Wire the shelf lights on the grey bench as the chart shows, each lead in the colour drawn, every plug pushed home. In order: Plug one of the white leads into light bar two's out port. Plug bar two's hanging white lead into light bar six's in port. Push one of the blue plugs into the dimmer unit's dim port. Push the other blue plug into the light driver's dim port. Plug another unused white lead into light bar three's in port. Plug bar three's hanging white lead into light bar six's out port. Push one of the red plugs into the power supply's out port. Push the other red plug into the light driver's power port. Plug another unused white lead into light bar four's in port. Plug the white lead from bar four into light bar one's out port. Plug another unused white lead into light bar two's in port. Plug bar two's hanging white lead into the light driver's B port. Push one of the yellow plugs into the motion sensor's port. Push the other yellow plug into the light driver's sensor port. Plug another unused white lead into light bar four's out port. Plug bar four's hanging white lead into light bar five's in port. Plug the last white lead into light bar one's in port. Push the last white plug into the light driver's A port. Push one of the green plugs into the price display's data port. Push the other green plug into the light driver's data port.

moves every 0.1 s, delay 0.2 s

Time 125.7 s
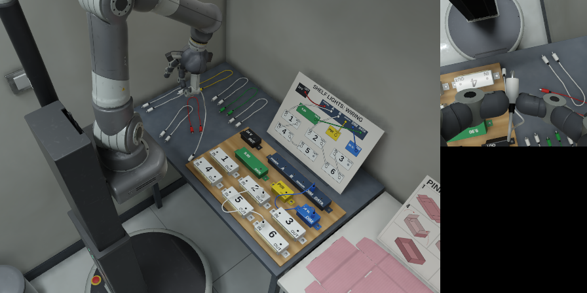C550 R468743523472595489462499593006t500483659i530595677m500512661r470596676e431627463

R519458483499505500500
R521461482499506502500
R523464480499505503500
R526466476498505503500
R528469472498505504500
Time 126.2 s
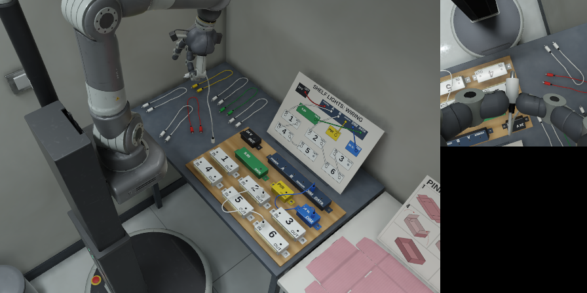C550 R477719514471596494473498596006t500483659i530595677m500512661r470596676e429626451

R530474468497505505500
R531478465497505505500
R531482462497505505500
R529485459497505505500
R526488457497504504500
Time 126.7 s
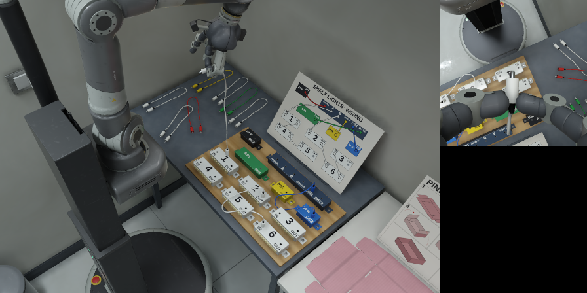C550 R492703496464593495482499598006t500483659i530595677m500512661r470596676e432626454

R523490455498504502500
R519492453498505500500
R514494451498505499500
R511496450498505498500
R508498449498505497500
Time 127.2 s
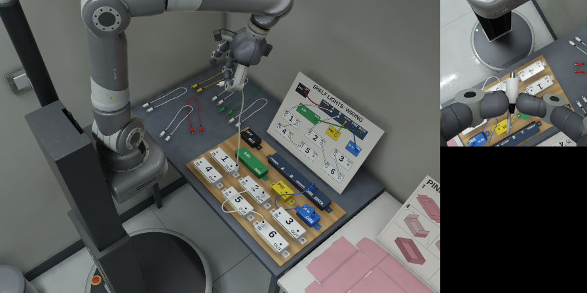C550 R504697471459591496492500600006t500483659i530595677m500512661r470596676e435627456

R506500448498505495500
R503504448498506494500
R500510449498507493500
R499516453498508493500
R498520457498508492500e485501480
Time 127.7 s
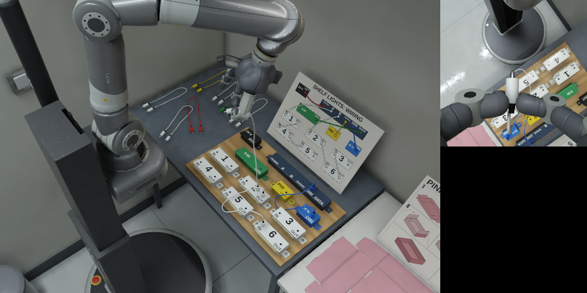C550 R507698442466594499503503600006t500483659i530595677m500512661r470596676e432626450

R498524462497508492500
R498528467497509492500
R499532471497510491500
R500536476497511491500
R499541479497512492500
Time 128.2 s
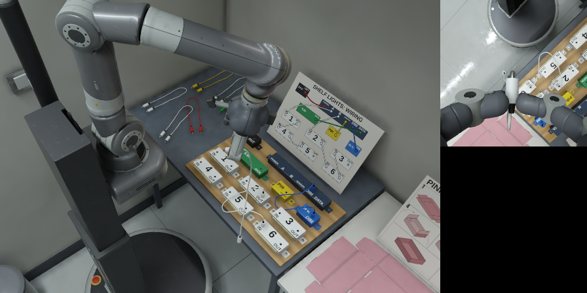C550 R506712420479598500521505598006t500483659i530595677m500512661r470596676e426627443

R499545484496512492500
R500549489496513491500
R500551495496513491500
R502552499496513491500
R505552504495513491500
